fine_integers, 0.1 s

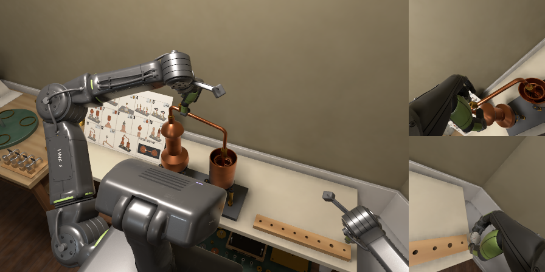R 438 -415 108, 0 0 -100, 82 -57 0, 25, tips 15 26 124, 23 67 125, 6 67 125, -10 43 56, -22 42 51. L 470 143 413, 5 21 -98, -100 -2 -6, 23, tips 17 -20 108, 16 -74 109, 6 -43 74, -10 -40 66, -21 -40 60. Base. Camera -141 -159 909, 69 29 -67, 39 -92 1
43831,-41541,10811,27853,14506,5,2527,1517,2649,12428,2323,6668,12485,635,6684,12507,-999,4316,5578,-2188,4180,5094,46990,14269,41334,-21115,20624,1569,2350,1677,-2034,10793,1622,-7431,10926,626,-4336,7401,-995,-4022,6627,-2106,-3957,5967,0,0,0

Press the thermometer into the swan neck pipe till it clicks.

43864,-40270,16030,27851,14363,-78,1037,1545,3943,12126,2244,6084,12326,623,5999,12290,-1038,4274,5571,-2152,4179,5097,43661,17298,43274,-21360,20948,1257,4969,1585,-213,12344,1493,-9428,12490,627,-4338,7413,-999,-4027,6541,-2077,-3960,5981,-2,0,-2
